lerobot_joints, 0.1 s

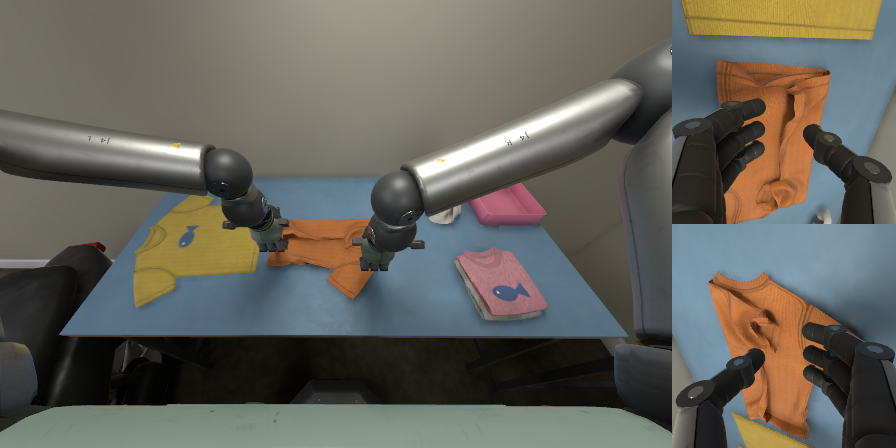R joints 114 22 -116 131 -71 -19 17, 474 -92 109, 44 0 -90, -90 1 -44, 35, tips 0 -27 145, 23 25 147, 0 26 146, -23 25 146. L joints 113 37 -118 125 -67 -20 -5, 530 166 108, 45 0 -89, 89 0 45, 35, tips 0 27 145, 23 -25 147, 0 -26 147, -23 -26 147. Torso joints 658. Base. Head 0 49. Camera 133 1 602, 66 0 -75, 0 -100 0
{"right_j1.pos": 114.4, "right_j2.pos": 21.6, "right_j3.pos": -116.1, "right_j4.pos": 131.1, "right_j5.pos": -70.5, "right_j6.pos": -18.7, "right_j7.pos": 17.0, "right_grip.pos": 28, "right_thumb_x.pos": 0.0, "right_thumb_y.pos": -27.1, "right_thumb_z.pos": 144.8, "right_index_x.pos": 23.0, "right_index_y.pos": 25.2, "right_index_z.pos": 146.5, "right_middle_x.pos": 0.0, "right_middle_y.pos": 25.6, "right_middle_z.pos": 146.5, "right_ring_x.pos": -23.0, "right_ring_y.pos": 25.3, "right_ring_z.pos": 146.5, "left_j1.pos": 112.7, "left_j2.pos": 37.3, "left_j3.pos": -117.8, "left_j4.pos": 125.5, "left_j5.pos": -66.5, "left_j6.pos": -19.9, "left_j7.pos": -5.1, "left_grip.pos": 28, "left_thumb_x.pos": 0.0, "left_thumb_y.pos": 27.3, "left_thumb_z.pos": 145.1, "left_index_x.pos": 23.0, "left_index_y.pos": -25.5, "left_index_z.pos": 146.5, "left_middle_x.pos": 0.0, "left_middle_y.pos": -25.6, "left_middle_z.pos": 146.8, "left_ring_x.pos": -23.0, "left_ring_y.pos": -25.6, "left_ring_z.pos": 146.9, "t1.pos": 657.9, "forward.pos": 0.0, "left.pos": 0.0, "turn_left.pos": 0.0, "pan.pos": 0.1, "tilt.pos": 48.7}

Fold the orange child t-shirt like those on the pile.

{"right_j1.pos": 115.1, "right_j2.pos": 22.6, "right_j3.pos": -113.5, "right_j4.pos": 130.2, "right_j5.pos": -70.3, "right_j6.pos": -11.0, "right_j7.pos": 15.4, "right_grip.pos": 28, "right_thumb_x.pos": 0.0, "right_thumb_y.pos": -27.2, "right_thumb_z.pos": 144.8, "right_index_x.pos": 23.0, "right_index_y.pos": 25.8, "right_index_z.pos": 146.4, "right_middle_x.pos": 0.0, "right_middle_y.pos": 25.7, "right_middle_z.pos": 146.4, "right_ring_x.pos": -23.0, "right_ring_y.pos": 25.9, "right_ring_z.pos": 146.4, "left_j1.pos": 113.9, "left_j2.pos": 37.6, "left_j3.pos": -116.3, "left_j4.pos": 123.8, "left_j5.pos": -68.0, "left_j6.pos": -12.3, "left_j7.pos": -6.6, "left_grip.pos": 28, "left_thumb_x.pos": 0.0, "left_thumb_y.pos": 27.5, "left_thumb_z.pos": 145.0, "left_index_x.pos": 23.0, "left_index_y.pos": -25.6, "left_index_z.pos": 146.5, "left_middle_x.pos": 0.0, "left_middle_y.pos": -25.7, "left_middle_z.pos": 146.8, "left_ring_x.pos": -23.0, "left_ring_y.pos": -25.6, "left_ring_z.pos": 146.8, "t1.pos": 657.9, "forward.pos": -0.1, "left.pos": 0.0, "turn_left.pos": 0.0, "pan.pos": 0.3, "tilt.pos": 48.7}
